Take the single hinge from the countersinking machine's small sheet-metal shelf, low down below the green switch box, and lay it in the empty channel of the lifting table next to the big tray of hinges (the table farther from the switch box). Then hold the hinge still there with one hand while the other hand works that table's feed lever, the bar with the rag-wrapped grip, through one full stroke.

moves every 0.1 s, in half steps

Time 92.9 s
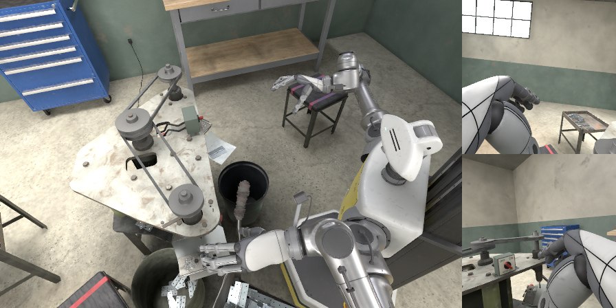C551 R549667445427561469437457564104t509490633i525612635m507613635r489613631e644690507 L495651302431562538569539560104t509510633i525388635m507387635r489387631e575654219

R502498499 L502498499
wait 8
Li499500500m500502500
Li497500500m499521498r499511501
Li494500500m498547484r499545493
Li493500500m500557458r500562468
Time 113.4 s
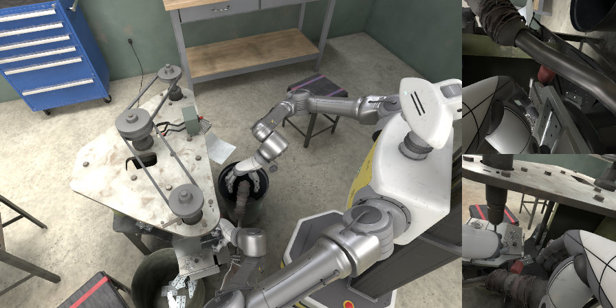C551 R507725380497595470401500511083t511502634i525601635m506601635r489602631e571692470 L474754342430569481528503404029t514482623i517422624m507452568r488454561e498663262

Lm500500506r501503507
L501498502t500499500i500497500m500500507r501502507
Lt500498499m500500506r500501505
R503502500t500502500i500498500m500498500r500498500 L504498502t500497498i500502499m500501505
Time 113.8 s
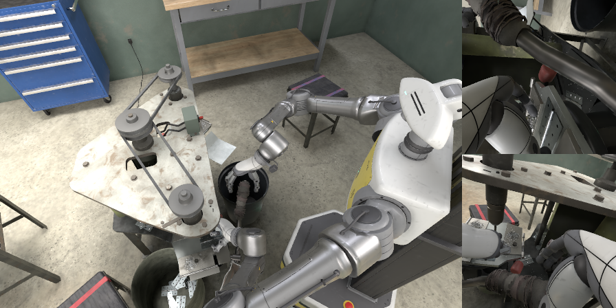C551 R507725380497595470401500511083t511502634i525601635m506601635r489602631e571692470 L474754342430569481528503404031t514482624i516417624m507453577r489457570e498663262

R502518496t500505500m500499500e504520492 L510496503501496494500t501495499i501506500m500500503r500500502
R501536489t500510501i500495501m500497500r500498500 L512496503503492490500t501492499i501509500
R500548484t500499500i500499500m500499500 L508496504505490486500t501490500i501510500
R502550483500502500500i500501500 L502498503505488486500i500505500e495488509
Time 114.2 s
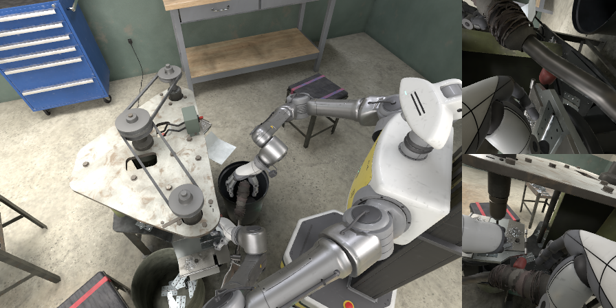C551 R507731378497595470401500511074t512508634i525597636m506598635r489599631e572697468 L475754342435573480533503406018t516474622i517426624m507453580r489457572e498662262

R502546486t499495499 L501500502505486486500t500497500i500503500
R503538488 L501500502504488489500t500499499i500502499
R503530490 L501504502504494492500t500495498i501507498m500500498r500499498
R501520492 L500508500503498495500t500498500i500502500m500501500r500499500
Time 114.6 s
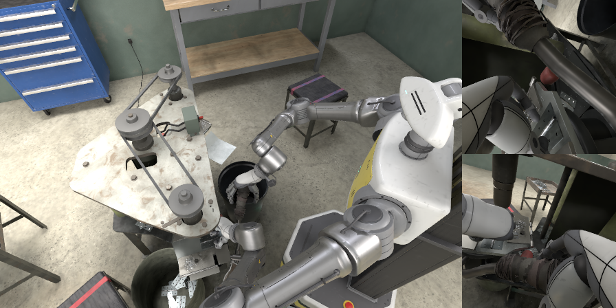C551 R507739375497595470401500512079t511503634i525599636m506598635r489599631e573701466 L476754343443579477540502408014t516471622i518429623m507453580r489457571e498661263

R502510496 L502508499t500495499i500504499m500500499r500500499
L502506499t500501501i500497501m500500501r500500501
hold
L503506500t499502502i499496502
Lt499503502
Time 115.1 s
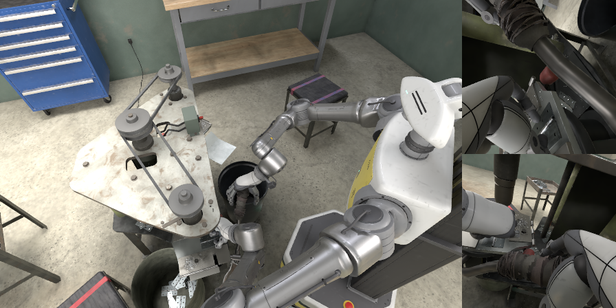C551 R507741375496595470401500512080t511503633i525599636m506598635r489599631e573702465 L476755343444580478540503409010t517468621i518430623m507453580r489456571e498661263

hold
L502508499
Lt499503502i499497502
hold
Li499496502
Lt499504502i499496501
R501498502
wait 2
R502498499t500502501i500501500 Lt499504502
R501504494t501506501i500498500m500496500r500496500 Lt499505502
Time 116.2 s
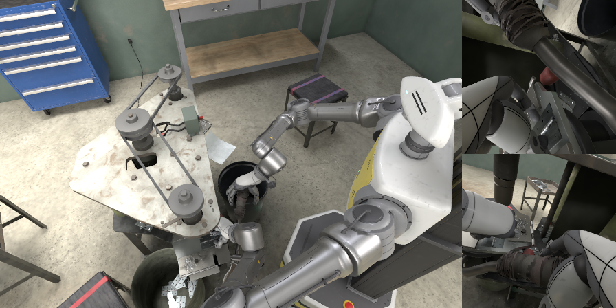C551 R507741375496595470401500512079t511503634i525599636m506598635r489599631e573702465 L476755343444580478540503409012t517468622i518428624m507453580r489456571e498661263

R501508492503500500500t501509500i500494500m500493500r500493500
R502510496t502510500i500491500m500490500r500490500 Li500499501
R503510500497500500500t502509500i500490500m500490500r500490500
R503516508491500502500t502509500i500490500m500489500r500490500 L500506497
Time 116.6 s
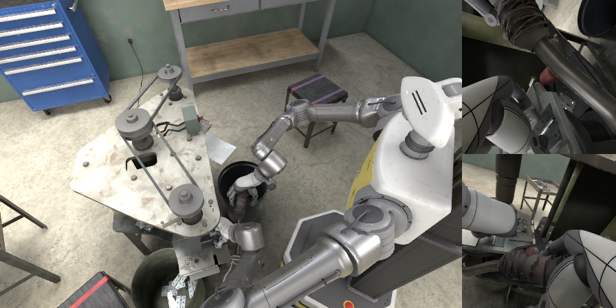C551 R507742374496596471401500511058t513515634i525589636m506588635r489588631e573702464 L476755343444580478540503409012t517469622i518428624m507453580r489456571e498661263

R504526512488502501500t501509500i500489500m500489500r500490500e532534515 L500504497
R505536516481502502500t501509500i500489500m500489500r500489500 L500502497i500500501
R506544518476502501500t501509500i500489500m500490500r500489500 L502500496
R505552519471500502500t501508500i500494500m500495500r500495500 L502498496t499505503
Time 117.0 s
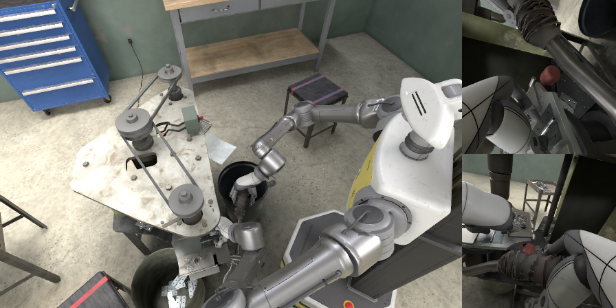C551 R507747377495592462401500512032t514526634i525575636m506574635r489575631e580708468 L476754343444580478540503409012t516469622i518428624m507453580r489456571e498661262

R505558519470500503500t500503500i500494500m500496500r500496500 L502496496
R506564518467502503500t501503500 L500496497t499505502
R508568514464502503500t500505499i500495499m500497500 L500494497
R507568509464502503500t501512497i499492498m500496499r500494500 L500494497i500500499
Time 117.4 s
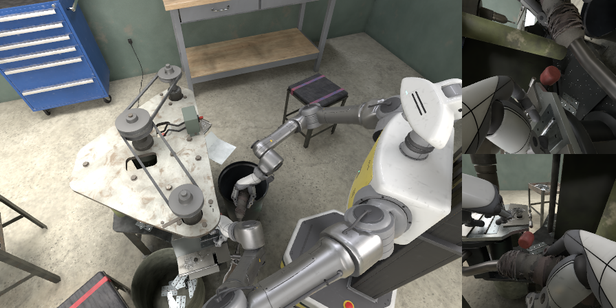C551 R507758380494583444401500511022t515531634i525570636m506569635r489571631e592716472 L476751343444580478540503409012t516469622i518429624m507453580r489456571e498659262

R508566507465502504500t500500501i500499499m500501500r500499500 L502496496
R507558502468502505500t499496501m500502500r500501500 L502498496t499505502
R507550499474502503500 L501500494
R508538497480502503500 L501504494i500501500
